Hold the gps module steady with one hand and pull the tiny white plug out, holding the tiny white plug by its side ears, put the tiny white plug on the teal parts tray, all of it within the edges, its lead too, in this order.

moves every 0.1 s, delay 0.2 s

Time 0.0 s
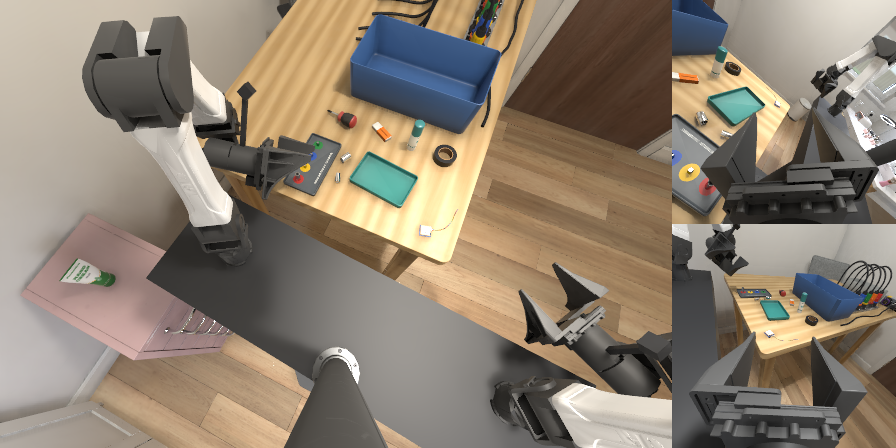C569 R585627275444520581581489558075 L488627333597518482497436423075

hold
R499500502498496499500 L504501499505504500500
R496501504494490498500 L509502497512510501500
R494503508488483495500 L517503495522518502500
R491505512484478493500 L524505492530525501500
R489507515481476489500 L531507490535530500500
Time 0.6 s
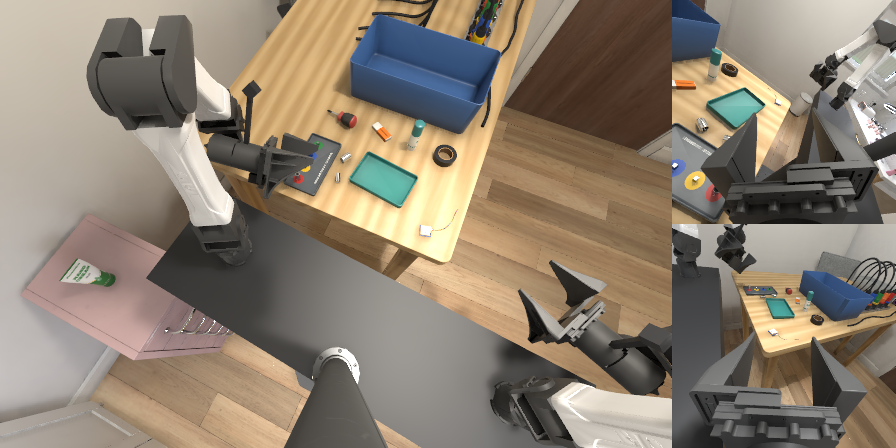C569 R584628276438525574575491566075 L491628332595520475491444417075

R488509517480476486470 L533509490536532498470
R488511519481477482500 L535512490535532496500
R488513523482479479500 L536514490535532494500
R488517526484481476500 L538516489535532492500
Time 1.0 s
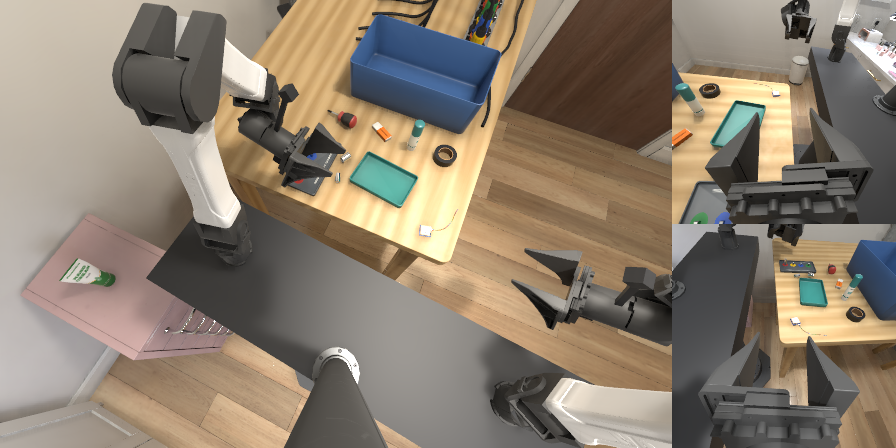C569 R579631282424551540548503587051 L503631329581536453455486412056

R489520529486484474500 L540518489534532491500
R488523531489487472500 L542521489533531489500
R486526532492489469500 L544523489533532487500
R485528533496492469500 L545525489532532485500
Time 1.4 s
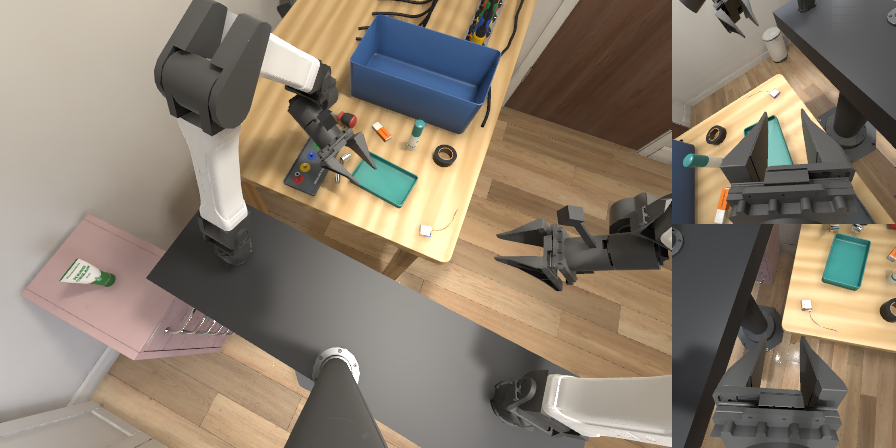C569 R575637291439579508526511596045 L518637325563553443423530443045

R486529533501494470500 L546527490531532483500
R488531532504497473500 L545530490530531482500
R490531528507498477500 L543532491527528483500
R492528522507499483500 L536530491521522486500
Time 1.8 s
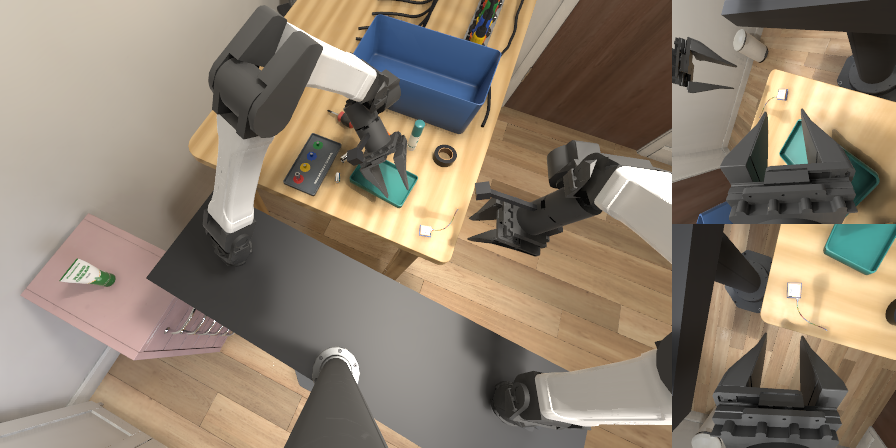C569 R569649304477597500518504598045 L537647321552566445421561499045

R494524515505500490500 L527527493514516490500
R496517508503500495500 L515519495507509495500
L507509498503504498500
L502503499
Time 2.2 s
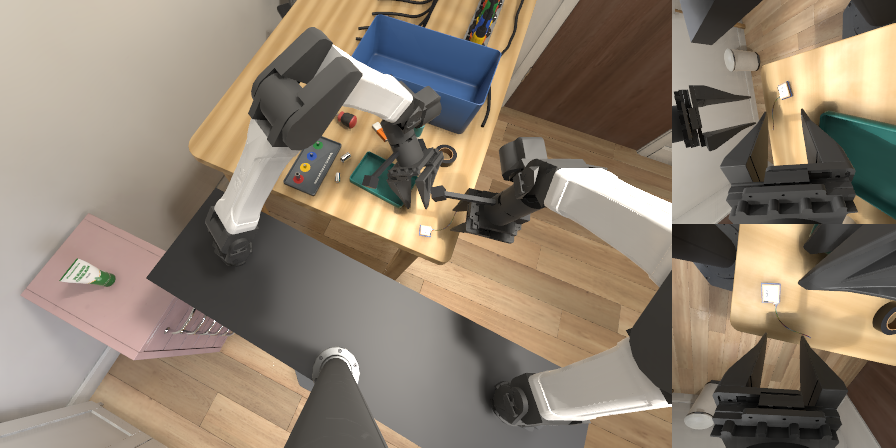C569 R567658312497600508517492598045 L549658319549570449438570536045

hold
hold
R496503498500500500470 L502501495501500500460
R492504496501500499500 L505500490501500500460
R489507494 L506501484500500500460
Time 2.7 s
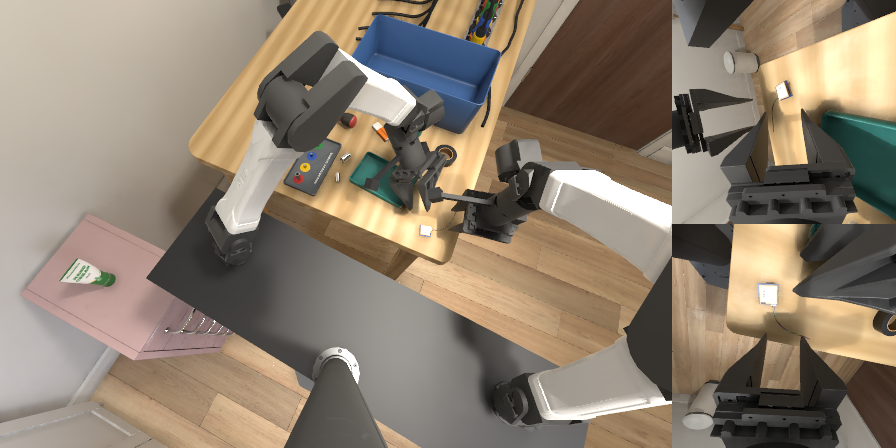C569 R567659312498600509517491598045 L550659318549570449439570538045

R487508494500499500500 L507503483
R489513495 L505509485500500500500
R492518496499500500500 L504514489500500501500
R496519496 L502515493
